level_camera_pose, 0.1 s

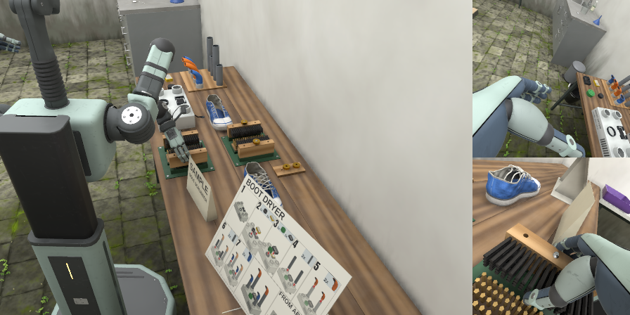R -191 896 1270, 38 92 10, 30 -2 -95, 63, tips 13 2 104, 18 77 106, 3 77 105, -11 77 102. L -816 518 1438, 84 42 34, 50 -38 -78, 81, tips 13 10 103, 18 -89 104, 3 -89 105, -11 -90 102. Base. Camera 967, 0 59 81, 100 -1 0
R452724567538592510530498405063t500500500i500500500m500500500r500500500 L296629609584542534550462422081t500500500i500500500m500500500r500500500 B500500500

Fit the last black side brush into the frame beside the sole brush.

R452727567537592509530498405048t500535495i499478499m500489499r500494500
